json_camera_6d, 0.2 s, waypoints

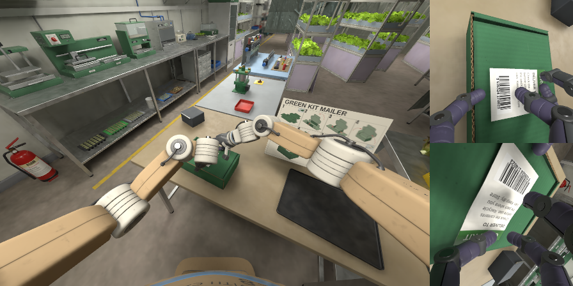R -21 19 690, -61 24 76, -77 -40 -49, 13, tips 0 -14 145, 0 15 147. L -55 73 631, -14 20 97, 46 -85 25, 38, tips 0 26 146, 0 -29 147. Base. Head 0 44. Camera 597, 0 -72 -70
{"right": {"position": [-0.021, 0.019, 0.690], "rotation": [-0.184, 0.884, -0.430, -0.774, -0.400, -0.490], "gripper": 0.013, "thumb": [0.000, -0.014, 0.145], "index": [0.000, 0.015, 0.147]}, "left": {"position": [-0.055, 0.073, 0.631], "rotation": [-0.875, -0.484, -0.024, 0.464, -0.851, 0.247], "gripper": 0.038, "thumb": [0.000, 0.026, 0.146], "index": [0.000, -0.029, 0.147]}, "base": [0.000, 0.000, 0.000], "head": [0.001, 0.769]}

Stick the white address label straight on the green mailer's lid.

{"right": {"position": [-0.018, 0.023, 0.695], "rotation": [-0.184, 0.883, -0.431, -0.780, -0.398, -0.483], "gripper": 0.030, "thumb": [0.000, -0.032, 0.150], "index": [0.000, 0.015, 0.147]}, "left": {"position": [-0.056, 0.072, 0.631], "rotation": [-0.875, -0.483, -0.019, 0.465, -0.851, 0.244], "gripper": 0.035, "thumb": [0.000, 0.024, 0.146], "index": [0.000, -0.024, 0.147]}, "base": [0.000, 0.000, 0.000], "head": [-0.002, 0.768]}
